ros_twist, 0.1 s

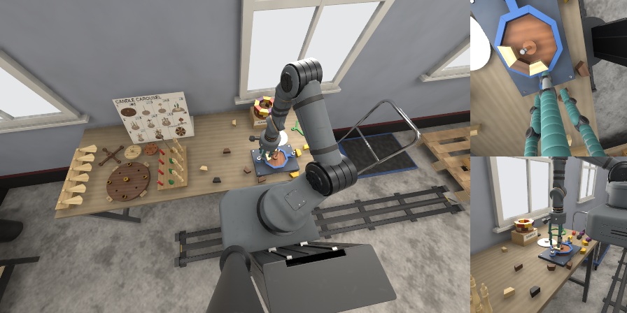R 404 -79 116, 0 0 -100, -92 -40 0, 50. Base. Camera 3 159 938, 46 -7 -89, -16 -99 0

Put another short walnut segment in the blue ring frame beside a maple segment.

twist: {linear: {x: -0.054, y: 0.167, z: -0.033}, angular: {x: -0.09, y: 0.00, z: -0.45}}
gripper: {position: 0.050}
cmd_vel: {linear: {x: 0.000, y: 0.000}, angular: {z: 0.00}}
